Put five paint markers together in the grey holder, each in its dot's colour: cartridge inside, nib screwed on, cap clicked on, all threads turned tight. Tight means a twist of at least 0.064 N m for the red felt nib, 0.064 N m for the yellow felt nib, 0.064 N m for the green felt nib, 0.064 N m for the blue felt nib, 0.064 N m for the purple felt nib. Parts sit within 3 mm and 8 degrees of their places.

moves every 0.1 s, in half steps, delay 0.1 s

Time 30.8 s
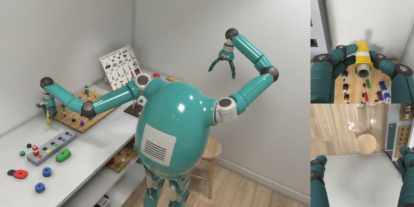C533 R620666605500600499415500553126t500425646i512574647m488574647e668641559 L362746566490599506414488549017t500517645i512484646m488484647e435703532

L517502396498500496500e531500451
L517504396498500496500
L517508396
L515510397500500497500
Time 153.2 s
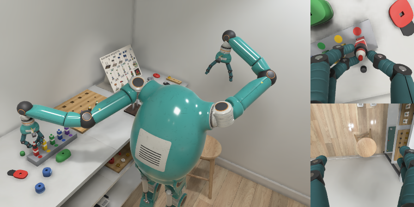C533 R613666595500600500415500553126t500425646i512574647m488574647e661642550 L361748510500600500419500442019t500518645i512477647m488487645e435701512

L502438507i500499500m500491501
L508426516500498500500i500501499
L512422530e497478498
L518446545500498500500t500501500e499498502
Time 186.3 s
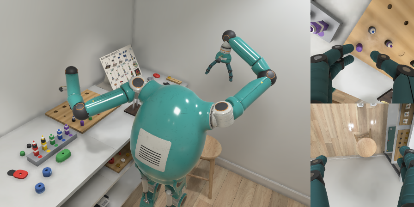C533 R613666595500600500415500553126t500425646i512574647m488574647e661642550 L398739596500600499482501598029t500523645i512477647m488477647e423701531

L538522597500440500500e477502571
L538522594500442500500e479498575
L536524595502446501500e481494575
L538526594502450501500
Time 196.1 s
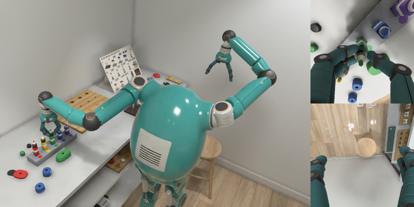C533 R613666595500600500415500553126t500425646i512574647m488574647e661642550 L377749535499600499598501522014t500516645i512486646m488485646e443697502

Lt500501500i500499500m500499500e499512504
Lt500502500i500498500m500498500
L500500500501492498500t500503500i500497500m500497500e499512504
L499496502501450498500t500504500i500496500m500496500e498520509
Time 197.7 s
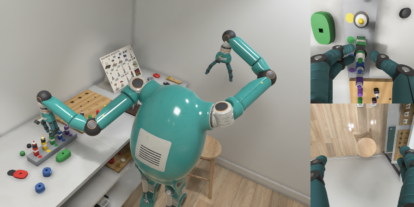C533 R613666595500600499415500553126t500425646i512574647m488574647e661642550 L375748535500600500405500530026t500522646i512478646m488478647e442714511

L501500498498384499500
L501500498498384499500
L498500499498382499500
L500500500498382499500
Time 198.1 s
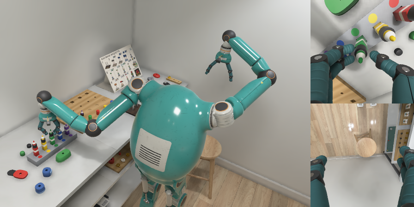C533 R613666595500600500415500553126t500425646i512574647m488574647e661642550 L376748535500600500417500445026t500522646i512478646m488478647e441718515

L501502498498382499500
L502504497498382499500
L503504500498384499500
L502504501500384500500
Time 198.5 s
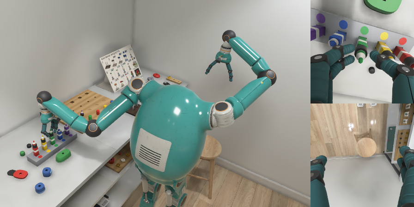C533 R613666595500600500415500553126t500425646i512574647m488574647e661642550 L376749534500600500491500400026t500522646i512478646m488478647e442718515

L502504501500390500500
L502502501500432500500
L500500500500476500500
hold
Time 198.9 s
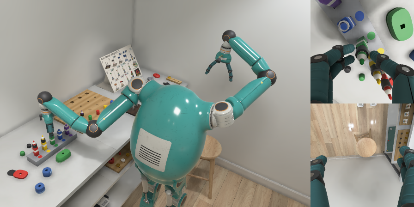C533 R613666595500600500415500553126t500425646i512574647m488574647e661642550 L376749534500600500542500409026t500522646i512478646m488478647e442719515

hold
L500500500t500496500i500504500m500504500e500490490
L500502500t500495500m500505500e501486486
Lt500495500i500505500m500505500
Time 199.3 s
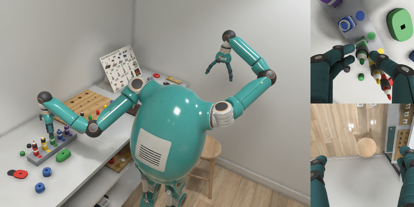C533 R613666595500600500415500553126t500425646i512574647m488574647e661642550 L376749534500600500542500409021t500519646i512481646m488481647e442718514

L501500498500508500500t500495500i500505500m500505500
L500500500500550500500t500497500i500505500m500505500e501462470
L497502500500594500500t500500499i500499500m500502500
L498502499500612500500t500494498i500503499m500503499
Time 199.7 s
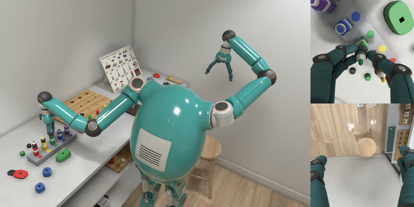C533 R613666595500600500415500553126t500425646i512574647m488574647e661642550 L376749534500600500507500400017t500518646i512483647m488485647e443711509

L499500502502618501500t500489495i500507497m500506497
L499500502503618500500t500485494i500511496m500509496e500474487
L499500502503618500500t500487495e498482493
L499500502502618501500e498488496
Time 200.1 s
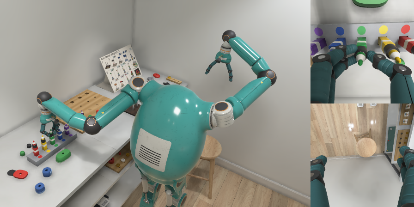C533 R613666595500600499415500553126t500425646i512574647m488574647e661642550 L376750535500600500426501432014t500516645i512484646m488485646e443705506

L499500502500618503500
L499500502502618501500e499480492
L499500502500618500500
L500500503500616500500e498480493
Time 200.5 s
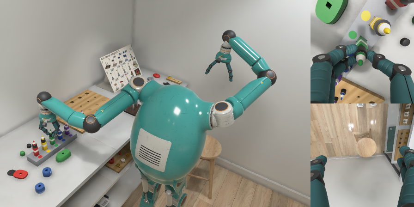C533 R613666595500600500415500553126t500425646i512574647m488574647e661642550 L376750535500600500403500526014t500516645i512484646m488485646e442701504

L502500501502618501500
L500500503502618501500e501484493
L502500501502618501500e502504501
L502500501502618501500e502508501
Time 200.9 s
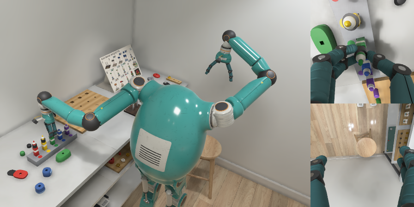C533 R613666595500600500415500553126t500425646i512574647m488574647e661642550 L376750535500600500450500587014t500516645i512484646m488485646e442699503

L502500501502618501500
L501500498502618501500e501494496
L501500498502618501500e501498498
L503500500500618500500e503510502
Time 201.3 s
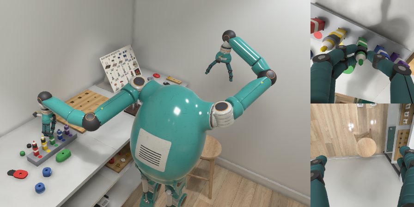C533 R613666595500600499415500553126t500425646i512574647m488574647e661642550 L376750535500600500536500593014t500516645i512484646m488485646e443698502

L503500500500618500500e502506501
L501502498501618498500
L500500497502610501500e500504500
L501500498502568501500
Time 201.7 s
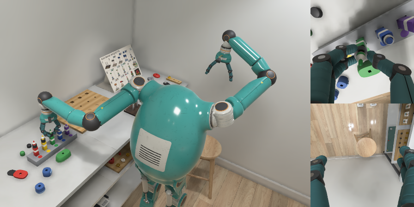C533 R613666595500600500415500553126t500425646i512574647m488574647e661642550 L376750535500600500595500532014t500516645i512484646m488485646e443699502

hold
L500500500498504499500
hold
hold
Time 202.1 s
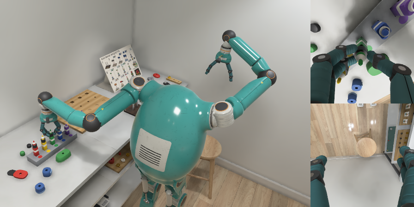C533 R613666595500600499415500553126t500425646i512574647m488574647e661642550 L377750535500600500598500522014t500516645i512484646m488485646e443699503

L500498500t500491497i500508498m500507498
Lt500497499i500503499m500502499e500506503
Lt500501500i500499500m500499500
L500500500500492500500t500502500i500498500m500498500
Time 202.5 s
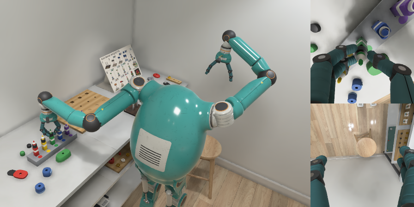C533 R613666595500600499415500553126t500425646i512574647m488574647e661642550 L377750535500600500598500522016t500517645i512483647m488484646e443700503

L500498500500450500500t500503500i500497500m500497500
L499496502500406500500t500503500i500496500m500496500e499516507
L499494502500386500500
L499496502498382499500t500502500i500498500m500497500e498522512
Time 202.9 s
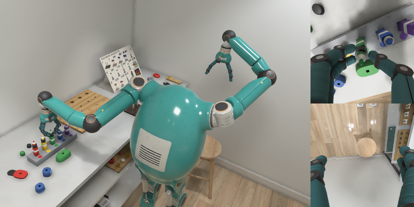C533 R613666595500600499415500553126t500425646i512574647m488574647e661642550 L376749535500600500568500573023t500520646i512479647m488481646e443702504

L497496500498382499500t500502500
L499500502500384500500e497524513
L497500500500384500500
L498500499498382499500e498526516
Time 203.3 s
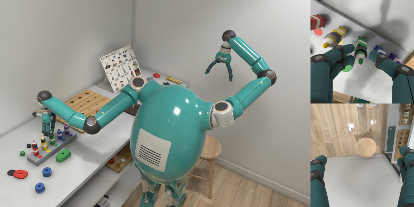C533 R613666595500600500415500553126t500425646i512574647m488574647e661642550 L376748535500600500475499597026t500522646i512479647m488479646e443707507

L498500499498382499500
L497500500498382499500e497528520
L498500499498382499500
L500502500498382499500e498528522
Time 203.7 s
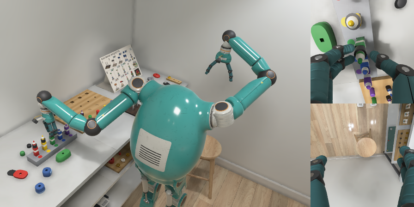C533 R613666595500600500415500553126t500425646i512574647m488574647e661642550 L375749535500600500414500551026t500522646i512479647m488479646e442713511

L500500497498382499500
L498500499498384499500
L500500500498384499500
L501500498498382499500
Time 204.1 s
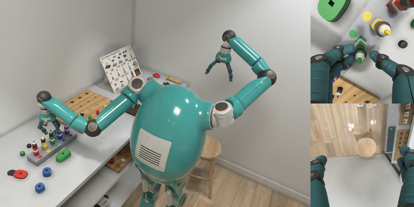C533 R613666595500600499415500553126t500425646i512574647m488574647e661642550 L376749535500600500406500465026t500522646i512479647m488479646e441718515

L501500498498382499500
L501500498498382499500
L503502500498382499500
L503504500498382499500
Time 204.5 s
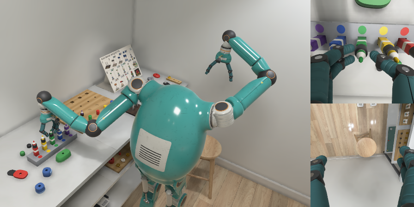C533 R613666595500600500415500553126t500425646i512574647m488574647e661642550 L376749534500600500469500405026t500522646i512479647m488479646e442718515

L503504500500382500500
L501504498500390500500
L500504500500432500500
hold
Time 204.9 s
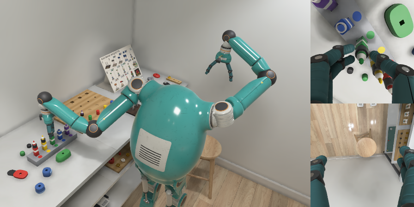C533 R613666595500600500415500553126t500425646i512574647m488574647e661642550 L376750534500600500541500409026t500522646i512479647m488479646e442719515

L500500500500496500500
hold
hold
Lt500496500i500504500m500504500e500488490
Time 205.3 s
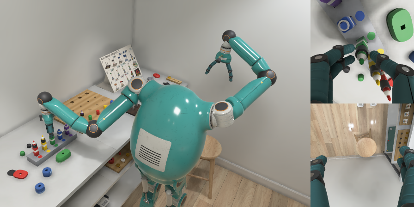C533 R613666595500600500415500553126t500425646i512574647m488574647e661642550 L376750534500600500542500409026t500522646i512479647m488479646e442719515

L500502500t500495500i500505500m500505500
Lt500495500i500505500
L500502500500510500500t500495500i500505500m500505500e499490492
L497500500500550500500t500499500i500501500m500505500e502458466
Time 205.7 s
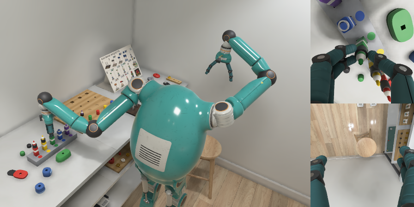C533 R613666595500600500415500553126t500425646i512574647m488574647e661642550 L376750535500600500535500406017t500517646i512483647m488484647e443717513

L498500499500594500500m500505500
L501500498500614500500t500495498i500504498m500502499
L499500502502616501500t500490496i500508497m500504498
L499500502503618500500t500485494i500511496m500507497e500476487
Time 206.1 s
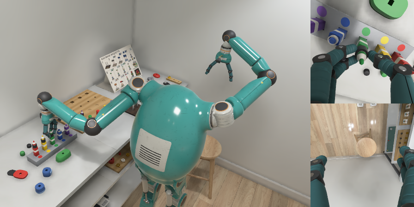C533 R613666595500600499415500553126t500425646i512574647m488574647e661642550 L376750534500600500463500407016t500517646i512483647m488485647e443708506

L499500502503618500500i500511496m500508496
L498500503502618501500e498486496
L499500502500618503500
L499500502502618501500m500508497e499484494
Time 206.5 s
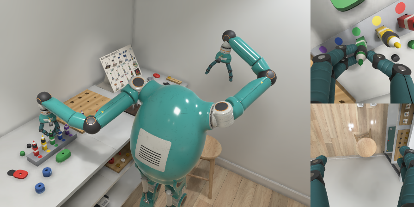C533 R613666595500600499415500553126t500425646i512574647m488574647e661642550 L376750535500600500404500471014t500516645i512483646m488486646e443704505

L499498502500618500500
L500500503500618500500
L502500501502618501500e501484493
L502500501502618501500
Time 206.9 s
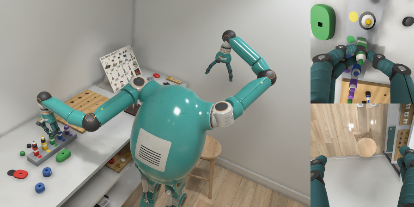C533 R613666595500600500415500553126t500425646i512574647m488574647e661642550 L376750535500600500418500557014t500516645i512483646m488486646e442699503

L502500501502618501500e501502498
L502500501502616501500e502508501
L502502501503618500500
L501500498500618500500e500494497
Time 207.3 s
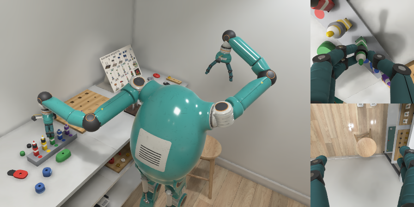C533 R613666595500600499415500553126t500425646i512574647m488574647e661642550 L376750535500600500493500600014t500516645i512483646m488486646e442698503

L503500500502618501500
L503500500502618501500e503510500
L501500498500618500500e503510502
L501500498500618500500
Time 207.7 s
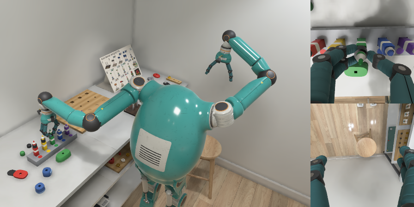C533 R613666595500600499415500553126t500425646i512574647m488574647e661642550 L376750535500600500573500568014t500516645i512483646m488486646e443699503

L500500497502608501500e500502500
L501500498503568500500e501518506
L500500500501524498500
hold
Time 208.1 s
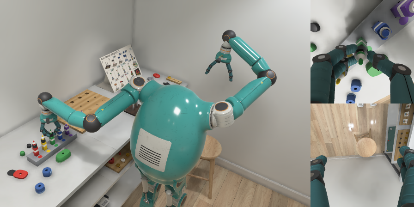C533 R613666595500600499415500553126t500425646i512574647m488574647e661642550 L376750535500600500598500522014t500516645i512484646m488486646e443700503

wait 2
Lt500491496i500509497m500506498
L502498501t500497499i500503499m500502499
Lt500501500i500499500m500499500
L500498500500492500500t500502500i500498500m500498500
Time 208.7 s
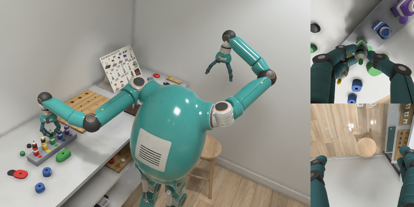C533 R613666595500600500415500553126t500425646i512574647m488574647e661642550 L377750535500600500598500522015t500517645i512483647m488485646e443700503

L500498500500454500500t500503500i500497500m500497500
L499496502498412499500t500503500i500496500m500496500e499516507
L499496502498394499500t500503500
L499496502500390500500i500498500e500522510
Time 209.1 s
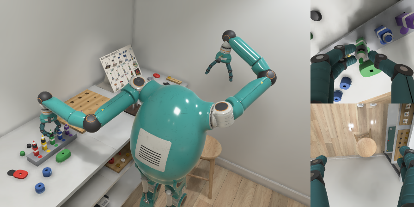C533 R613666595500600500415500553126t500425646i512574647m488574647e661642550 L376749535500600500578499562022t500520646i512480647m488482646e443702504

L497496500497390500500t500502500
L499500502498390499500m500499500e497522513
L497500500500390500500m500498501
L498500499498390499500e499524514
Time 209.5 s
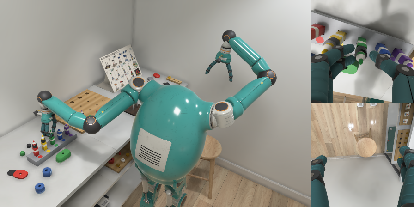C533 R613666595500600500415500553126t500425646i512574647m488574647e661642550 L376749535500600500506500600026t500522646i512478647m488480646e442707506

L498500499498390499500
L499500502498390499500e499526517
L498500499498388499500e499512507
L498500499498388499500
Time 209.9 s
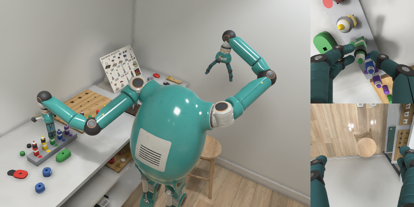C533 R613666595500600500415500553126t500425646i512574647m488574647e661642550 L376749535500600500430500571027t500522646i512478647m488479647e442711509

L500500497498390499500e501498498
L500500500498390499500
L500500497498390499500e502496497
L501502498500390500500
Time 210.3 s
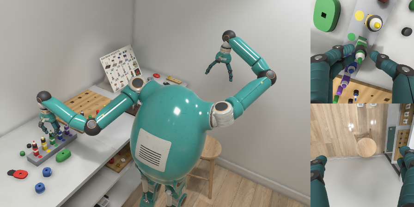C533 R613666595500600499415500553126t500425646i512574647m488574647e661642550 L376749535501600500400501495027t500522646i512478647m488479647e442711509

L501500496497390500500e502498497
L501500498498390499500
L500500500500390500500e500498497
L502502501500390500500
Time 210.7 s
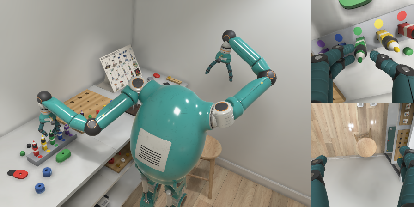C533 R613666595500600499415500553126t500425646i512574647m488574647e661642550 L376749534500600500437500423027t500522646i512478647m488479647e442711509

L501502498498390499500e502500497
L503504500498390499500
L503502500500390500500e501500498
L502504501500398500500
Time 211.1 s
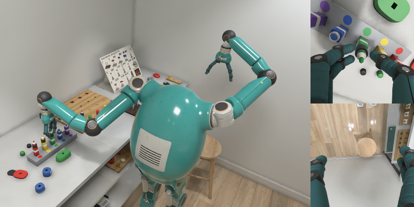C533 R613666595500600500415500553126t500425646i512574647m488574647e661642550 L376750534500600500515500401027t500522646i512478647m488479647e443712509

L501502498500436500500
hold
hold
L500500500500500500500
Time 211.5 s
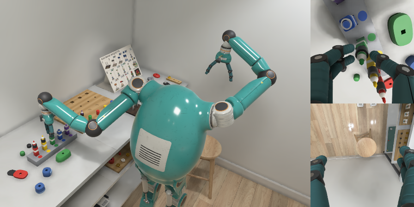C533 R613666595500600500415500553126t500425646i512574647m488574647e661642550 L376750534500600500552500414027t500522646i512478647m488479647e443713510

hold
Lt500496500i500504500m500505500
Lt500495500i500505500m500506500
L500502500t500495500i500505500m500506500
Lt500495500i500505500m500506500
L500502500500508500500t500499500i500505500m500506500
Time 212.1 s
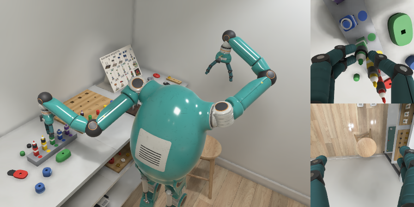C533 R613666595500600500415500553126t500425646i512574647m488574647e661642550 L376750534500600500552500414018t500518646i512482647m488483647e443713510

L499502502500548500500t500497499i500502499m500503499
L497502500500592500500t500492496i500505497m500505497
L497500500500612500500t500489495i500506497m500505497
L497500500500616500500t500489495m500507497e499476489
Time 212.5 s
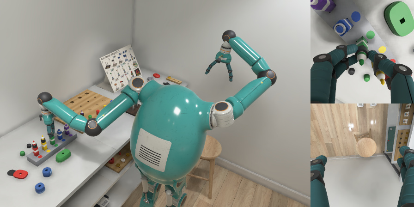C533 R613666595500600500415500553126t500425646i512574647m488574647e661642550 L376750534500600500507500400015t500517645i512484646m488486647e443708507

L497500500502616501500t500489496i500508497m500508497
L499498502502616501500t500488496i500509497m500509497
L500498500502616501500e497478490
L499500502500616500500
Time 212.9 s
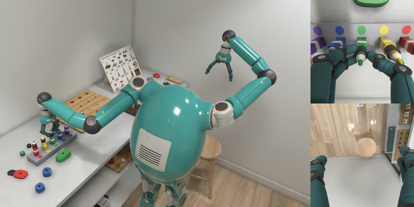C533 R613666595500600500415500553126t500425646i512574647m488574647e661642550 L376750535500600500428500431014t500516645i512484646m488486646e443703505

L499500502500614500500i500510497
L499500502502614501500e499482494
L500500503502616501500
L502500501502616501500e498498499
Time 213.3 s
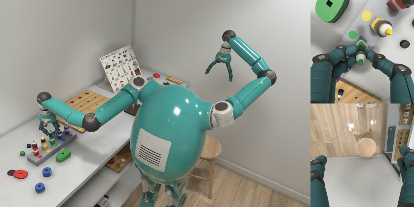C533 R613666595500600499415500553126t500425646i512574647m488574647e661642550 L376751535500600500401500511014t500516645i512484646m488486646e442699503

L502500501502616501500e499508502
L502500501502616501500
L500500500502616501500e500496500
L502500501500616500500e500510503
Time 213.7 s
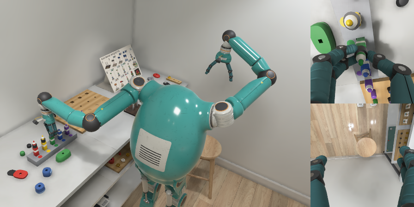C533 R613666595500600499415500553126t500425646i512574647m488574647e661642550 L376750535500600500445500584014t500516645i512484646m488486646e442699503

L503500502500614500500
L502500501502614501500e501494496
L501500498502616501500e503508502
L503502500503614500500
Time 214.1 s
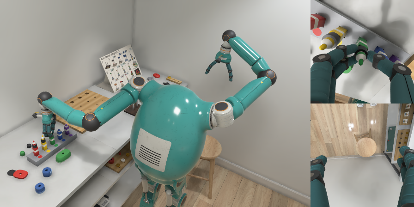C533 R613666595500600499415500553126t500425646i512574647m488574647e661642550 L376750535500600500529500596014t500516645i512484646m488486646e443699503

L500500500502606501500e501492496
L500500500502596501500t500492497i500507498m500505498e502508501
L500500500500586500500e500512503
L500500500500580500500t500490496i500509497m500506498
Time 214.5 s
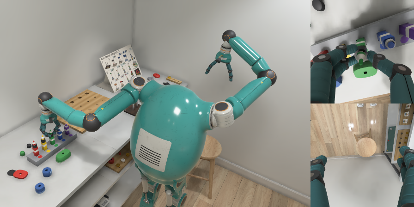C533 R613666595500600500415500553126t500425646i512574647m488574647e661642550 L377751535500600500588500548014t500516645i512483647m488487646e443700503

L499500502500572500500t500488495i500511496m500506498
L500500500500562500500i500513495m500504499e500492497
L500500500500538500500t500488495m500502499
Lt500488495i500515495m500501500
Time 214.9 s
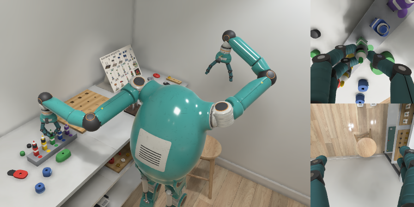C533 R613666595500600500415500553126t500425646i512574647m488574647e661642550 L377751535500600500600500499012t500515645i512482647m488491645e443698502

hold
hold
L499498502t500494498i500508498
Lt500501500i500501500
Lt500502500i500499500m500498500
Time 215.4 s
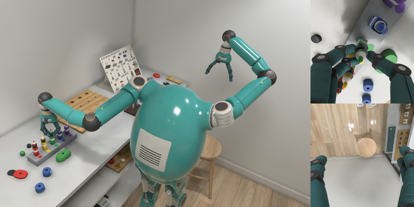C533 R613666595500600500415500553126t500425646i512574647m488574647e661642550 L376751535500600499600500499012t500516645i512481647m488491645e443698502

L502496501t500503500i500497500m500497500
L502488501t500503500i500496500m500495500
L500478500t500505500i500495499m500490500
L500460500500498500500i500497499m500488501
